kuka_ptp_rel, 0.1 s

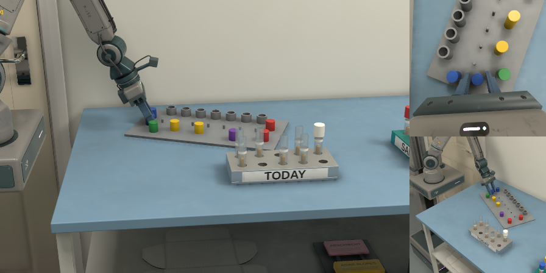R joints -53 31 -21 130 48 -3 -15, 467 224 877, 43 4 -90, 7 -100 -2, 36. Torso joints 532. Base. Camera 501 -1449 1492, 7 92 -38, 100 -8 -1

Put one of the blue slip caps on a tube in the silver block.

GRIP(22.0)
